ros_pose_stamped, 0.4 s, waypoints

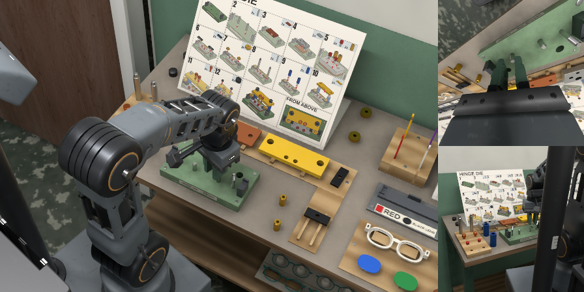R 336 27 87, 0 0 -100, 11 99 0, 17. Base. Camera -248 -487 1152, 47 41 -78, 67 -74 1
pose: {position: {x: 0.3363, y: 0.0274, z: 0.0865}, orientation: {x: 0.056, y: 0.998, z: 0.000, w: 0.001}}
gripper: {position: 0.0166}
base: {forward: 0.0000, left: 0.0000, turn_left: 0.000}

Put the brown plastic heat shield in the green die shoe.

pose: {position: {x: 0.3698, y: 0.0447, z: 0.0943}, orientation: {x: 0.202, y: 0.979, z: 0.000, w: 0.009}}
gripper: {position: 0.0566}
base: {forward: 0.0002, left: 0.0000, turn_left: -0.001}
